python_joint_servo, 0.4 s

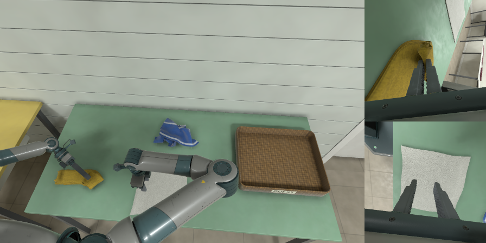R joints 87 55 -104 138 77 -80 -6, 411 -249 180, -1 0 -100, 100 -1 -1, 40. L joints 53 42 -85 87 123 -62 -8, 468 105 36, -40 -72 -57, -28 -50 82, 6. Torso joints 811. Base. Camera 44 -484 1228, 58 8 -81, 10 -99 -2
right.servo_j([1.520, 0.966, -1.815, 2.400, 1.340, -1.400, -0.105])
right.gripper.move(0.040)
left.servo_j([0.917, 0.735, -1.484, 1.511, 2.150, -1.087, -0.146])
left.gripper.move(0.006)
torso.move(0.811)
base.move(0.000, 0.000, 0.000)

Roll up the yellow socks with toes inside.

left.servo_j([0.916, 0.733, -1.482, 1.505, 2.157, -1.096, -0.148])
left.gripper.move(0.046)
